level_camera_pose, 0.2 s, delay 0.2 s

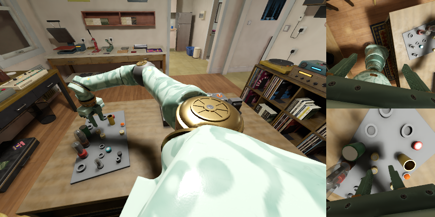R -344 451 452, 1 100 0, 34 0 94, 38. L -346 171 22, 0 100 0, 31 0 95, 110. Base. Head -72 39. Camera 547, 0 63 78, 100 0 0
R414613363501600500534500594038 L414543255500600500531500595110 B500500500 E500500

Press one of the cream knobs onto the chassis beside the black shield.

R408621361500600500530500595038
